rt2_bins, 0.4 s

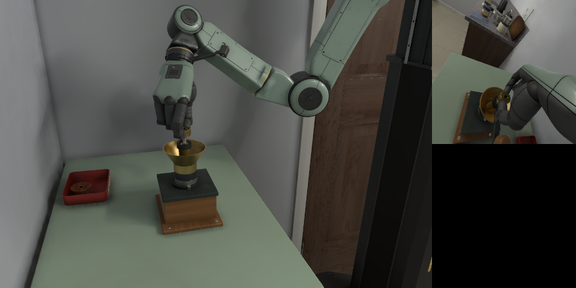R 556 -9 201, 0 0 -100, 46 89 0, 10, tips 23 35 128, 24 75 131, 8 53 77, -13 51 68. Camera 704 761 504, -26 -89 -38, -96 28 0

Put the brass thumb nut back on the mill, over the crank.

0 128 128 118 128 128 128 255 128 128 128 128 128 128 128 128 128 128 128 128
